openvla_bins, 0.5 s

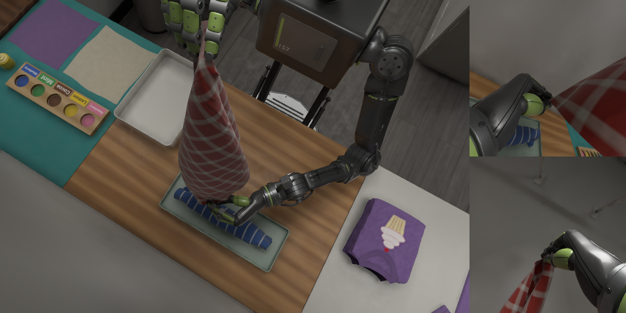R -26 -114 311, -26 94 22, -24 16 -96, 0, tips 14 49 124, 22 54 127, 4 51 127, -12 47 122, -28 49 110. L -59 121 806, -96 -26 13, 29 -91 28, 0, tips 14 -47 123, 22 -52 126, 3 -46 124, -13 -47 122, -28 -49 109. Base. Camera 1820, 3 -29 -96

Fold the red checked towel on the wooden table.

128 128 128 128 128 128 0 128 128 128 128 128 128 128 128 128 128 128 128 128 128 128 128 128 128 128 128 128 0 128 128 128 128 128 128 128 128 128 128 128 128 128 128 128 128 128 128
